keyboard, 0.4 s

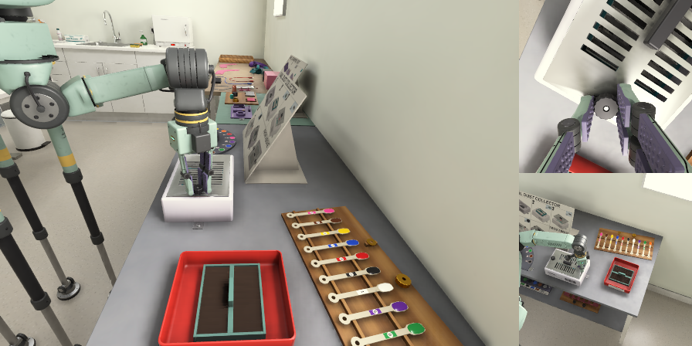R -125 320 492, 0 100 0, 80 1 60, 23. Base. Camera 415, 3 50 87, 100 -5 0

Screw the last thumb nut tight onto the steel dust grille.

> s1 q6 z10
